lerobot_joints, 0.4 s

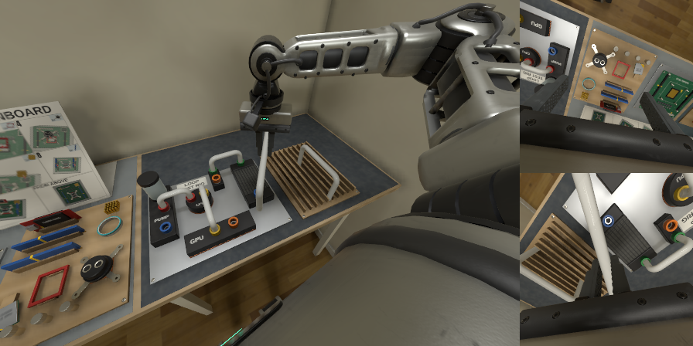R joints 110 59 -108 114 -81 85 -87, 399 -249 176, 0 0 -100, 63 77 0, 15. L joints 119 56 -97 109 -68 101 -125, 389 238 294, 0 0 -100, 0 100 0, 110. Torso joints 426. Base. Head -33 47. Camera 107 -44 471, 57 -37 -73, -54 -84 0
{"right_j1.pos": 110.2, "right_j2.pos": 59.0, "right_j3.pos": -107.9, "right_j4.pos": 114.4, "right_j5.pos": -80.9, "right_j6.pos": 85.5, "right_j7.pos": -87.2, "right_grip.pos": 13, "left_j1.pos": 119.4, "left_j2.pos": 55.7, "left_j3.pos": -96.6, "left_j4.pos": 109.2, "left_j5.pos": -68.4, "left_j6.pos": 101.2, "left_j7.pos": -125.2, "left_grip.pos": 100, "t1.pos": 426.0, "forward.pos": 0.0, "left.pos": 0.0, "turn_left.pos": 0.0, "pan.pos": -33.0, "tilt.pos": 46.9}

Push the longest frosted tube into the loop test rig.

{"right_j1.pos": 110.6, "right_j2.pos": 50.3, "right_j3.pos": -108.0, "right_j4.pos": 114.5, "right_j5.pos": -79.0, "right_j6.pos": 83.3, "right_j7.pos": -61.7, "right_grip.pos": 0, "left_j1.pos": 119.4, "left_j2.pos": 55.7, "left_j3.pos": -96.6, "left_j4.pos": 109.2, "left_j5.pos": -68.4, "left_j6.pos": 101.2, "left_j7.pos": -125.2, "left_grip.pos": 100, "t1.pos": 425.7, "forward.pos": 0.0, "left.pos": 0.0, "turn_left.pos": 0.0, "pan.pos": -33.0, "tilt.pos": 46.9}
